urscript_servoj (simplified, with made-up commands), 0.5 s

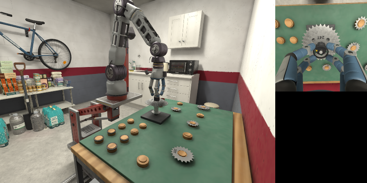R joints 2 7 133 0 39 -92, 653 -14 169, 1 0 -100, 0 100 0, 27, tips 18 -22 146, 18 21 147, -18 21 146, -18 -21 146. Torso joints 391. Camera 994 -657 359, -59 77 -24, 80 61 1
servoj([0.0388, 0.1273, 2.3291, 0.0023, 0.6783, -1.6117])
rq_move(201)
set_thumb([0.018, -0.022, 0.146])
set_index([0.018, 0.021, 0.147])
set_middle([-0.018, 0.021, 0.146])
set_ring([-0.018, -0.021, 0.146])
set_torso([0.391])

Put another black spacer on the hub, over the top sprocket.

servoj([0.0380, 0.1743, 2.3543, 0.0028, 0.6056, -1.6113])
rq_move(205)
set_thumb([0.018, -0.020, 0.146])
set_index([0.018, 0.020, 0.146])
set_middle([-0.018, 0.019, 0.146])
set_ring([-0.018, -0.020, 0.146])
